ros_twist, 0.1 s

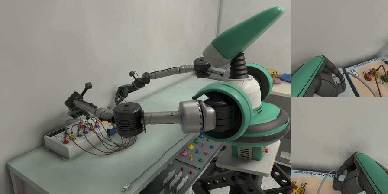R 759 -75 902, 15 58 -80, 98 -19 4, 2, tips 16 35 124, 16 58 125, 6 45 63, -10 43 56, -22 42 51. L 731 197 912, -5 -62 -78, -100 9 0, 2, tips 15 -34 124, 16 -58 126, 7 -45 63, -10 -43 56, -22 -42 51. Base. Camera -149 944 1419, 54 -77 -34, -82 -57 2

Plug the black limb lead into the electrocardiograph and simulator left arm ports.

right_twist: {linear: {x: 0.002, y: -0.003, z: -0.024}, angular: {x: 0.00, y: 0.00, z: 0.00}}
right_gripper: {position: 0.000}
right_thumb: {thumb_x: 0.000, thumb_y: 0.000, thumb_z: 0.000}
right_index: {index_x: 0.000, index_y: 0.000, index_z: 0.000}
right_middle: {middle_x: 0.000, middle_y: 0.000, middle_z: 0.000}
right_ring: {ring_x: 0.000, ring_y: 0.000, ring_z: 0.000}
right_little: {little_x: 0.000, little_y: 0.000, little_z: 0.000}
left_twist: {linear: {x: 0.000, y: -0.001, z: -0.019}, angular: {x: 0.03, y: 0.01, z: -0.03}}
left_gripper: {position: 0.000}
left_thumb: {thumb_x: 0.000, thumb_y: 0.000, thumb_z: 0.000}
left_index: {index_x: 0.000, index_y: 0.000, index_z: 0.000}
left_middle: {middle_x: 0.000, middle_y: 0.000, middle_z: 0.000}
left_ring: {ring_x: 0.000, ring_y: 0.000, ring_z: 0.000}
left_little: {little_x: 0.007, little_y: 0.005, little_z: 0.011}
cmd_vel: {linear: {x: 0.000, y: 0.000}, angular: {z: 0.00}}
